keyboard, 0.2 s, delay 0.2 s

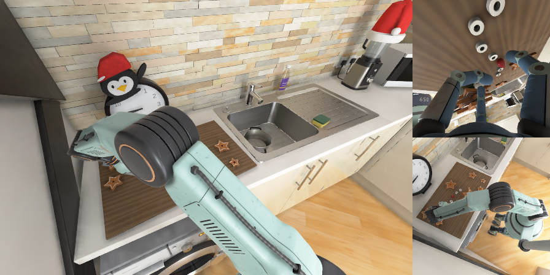R -249 568 432, 38 86 34, 42 -49 76, 65, tips 0 13 127, 47 27 147, -47 27 147. Base. Camera 1539, 0 68 74, 100 0 0

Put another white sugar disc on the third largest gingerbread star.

> x1 thumb 0 0 -2
